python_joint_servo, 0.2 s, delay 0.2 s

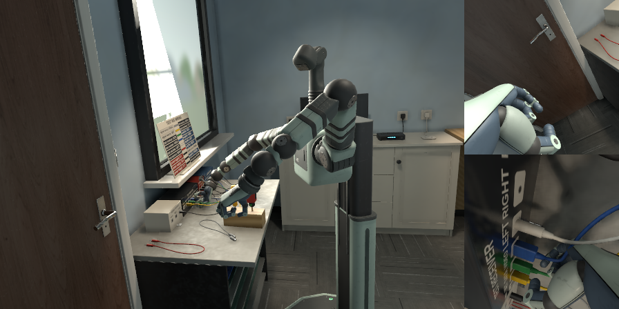R joints 63 63 76 55 3 -41 80, 577 -430 49, 82 58 -1, -11 13 -99, 12, tips 14 22 90, 14 57 91, 6 37 63, -8 34 56. L joints 169 34 -23 107 -7 -26 -39, 477 381 306, -3 -17 -99, -99 16 0, 13, tips 14 -21 91, 14 -58 92, 6 -37 62, -8 -34 56. Torso joints 734. Base. Camera 590 1300 739, -13 -96 -25, -98 16 -8
right.servo_j([1.105, 1.099, 1.334, 0.968, 0.056, -0.719, 1.395])
right.gripper.move(0.012)
right.move_thumb(0.014, 0.022, 0.090)
right.move_index(0.014, 0.057, 0.091)
right.move_middle(0.006, 0.037, 0.063)
right.move_ring(-0.008, 0.034, 0.056)
left.servo_j([2.952, 0.593, -0.397, 1.875, -0.122, -0.446, -0.677])
left.gripper.move(0.013)
left.move_thumb(0.014, -0.021, 0.091)
left.move_index(0.014, -0.058, 0.092)
left.move_middle(0.006, -0.037, 0.062)
left.move_ring(-0.008, -0.034, 0.056)
torso.move(0.734)
base.move(0.000, 0.000, 0.000)

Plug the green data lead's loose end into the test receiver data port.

right.servo_j([1.104, 1.135, 1.329, 1.023, 0.056, -0.704, 1.393])
right.move_index(0.014, 0.057, 0.092)
right.move_middle(0.006, 0.037, 0.062)
right.move_ring(-0.008, 0.033, 0.055)
left.gripper.move(0.014)
left.move_middle(0.006, -0.036, 0.062)
left.move_ring(-0.009, -0.034, 0.056)
